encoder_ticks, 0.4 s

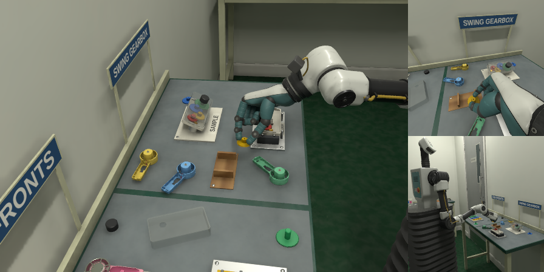R joints -6 9 111 -4 -54 69, 476 -280 80, 47 40 -79, 65 -76 0, 5, tips 15 33 125, 15 61 126, 7 44 63, -11 43 56, -22 42 51. Torso joints 385. Base. Camera 663 372 585, -11 -80 -60, -98 18 -5
1985,2154,3306,2005,1429,2831,5,15,33,125,15,61,126,7,44,63,-11,43,56,-22,42,51,385,0,0,2048

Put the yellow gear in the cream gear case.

1921,2173,3326,1825,1390,3097,0,16,49,119,17,47,121,7,45,63,-11,43,56,-22,42,51,385,0,0,2048
